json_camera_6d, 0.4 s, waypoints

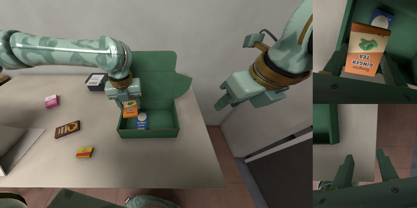R 201 1 299, -1 44 90, 97 -21 11, 40. L -107 11 428, 2 65 76, 99 -12 8, 57. Base. Head 12 48. Camera 465, 0 -67 -74
{"right": {"position": [0.201, 0.001, 0.299], "rotation": [-0.240, -0.873, 0.426, 0.971, -0.213, 0.110], "gripper": 0.040}, "left": {"position": [-0.107, 0.011, 0.428], "rotation": [-0.148, -0.746, 0.649, 0.989, -0.125, 0.082], "gripper": 0.057}, "base": [0.000, 0.000, 0.000], "head": [0.209, 0.838]}

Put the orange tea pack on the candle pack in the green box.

{"right": {"position": [0.201, 0.001, 0.299], "rotation": [-0.240, -0.873, 0.425, 0.971, -0.213, 0.111], "gripper": 0.040}, "left": {"position": [-0.075, 0.058, 0.492], "rotation": [-0.022, -0.744, 0.667, 1.000, -0.022, 0.008], "gripper": 0.052}, "base": [0.000, 0.000, 0.000], "head": [0.209, 0.838]}
